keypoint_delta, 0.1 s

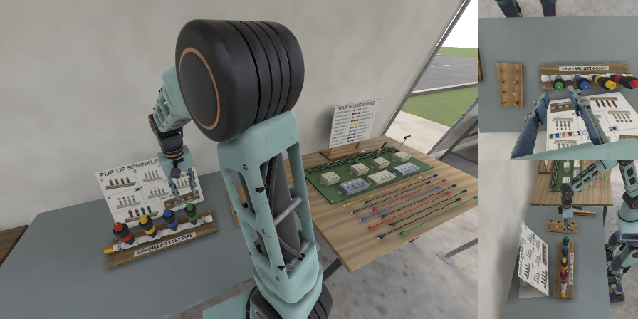R -208 476 405, -2 100 0, -83 -1 -56, 47. Base. Camera 755, 0 62 78, 100 0 0

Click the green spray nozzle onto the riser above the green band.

R507482491510500493493501505 B500500500
